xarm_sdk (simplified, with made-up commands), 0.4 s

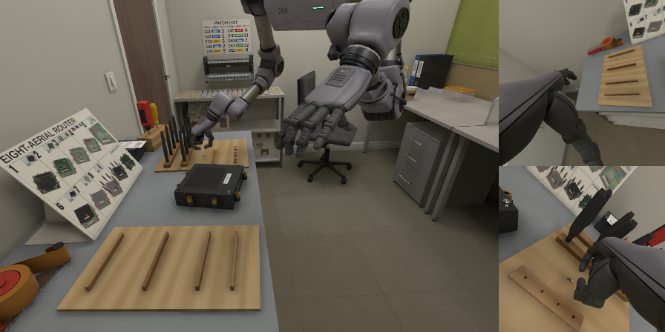R 237 -365 902, 0 0 -100, 78 -63 0, 3, tips 16 33 108, 22 60 110, 5 43 74, -11 40 66, -27 37 59. L 470 279 1171, 0 0 -100, -96 26 0, 96, tips 15 37 107, 29 -132 104, 5 -133 105, -19 -133 101, -45 -125 82. Base. Camera 893 470 1366, -67 -58 -47, -64 77 -3
right.set_servo_cartesian([236.8, -365.4, 902.0, -179.8, 0.2, 50.9])
right.set_gripper_position(30)
right.move_thumb(15.7, 33.2, 108.2)
right.move_index(22.0, 59.9, 109.9)
right.move_middle(5.0, 43.2, 74.5)
right.move_ring(-11.3, 40.3, 65.8)
right.move_little(-27.0, 37.4, 59.3)
left.set_servo_cartesian([469.8, 279.3, 1171.0, 180.0, 0.1, -105.2])
left.set_gripper_position(850)
left.move_thumb(14.9, 37.5, 106.9)
left.move_index(29.1, -132.4, 104.4)
left.move_middle(5.0, -133.5, 105.2)
left.move_ring(-18.9, -132.6, 101.4)
left.move_little(-45.0, -125.1, 81.6)
base.move(0.0, 0.0, 0.0)

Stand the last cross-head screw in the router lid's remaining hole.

right.set_servo_cartesian([238.0, -365.5, 886.9, -179.8, 0.1, 42.4])
right.move_thumb(15.7, 33.3, 108.2)
right.move_index(22.0, 60.3, 110.0)
right.move_middle(5.0, 43.3, 74.6)
right.move_ring(-11.5, 40.3, 65.3)
right.move_little(-27.2, 38.0, 59.1)
left.set_servo_cartesian([469.8, 279.2, 1170.9, 180.0, 0.1, -105.2])
left.move_thumb(15.0, 37.5, 106.8)
left.move_index(29.5, -132.3, 103.9)
left.move_middle(5.0, -133.9, 104.8)
left.move_ring(-19.1, -133.1, 101.3)
left.move_little(-45.3, -125.2, 81.6)
base.move(0.1, 0.0, 0.0)
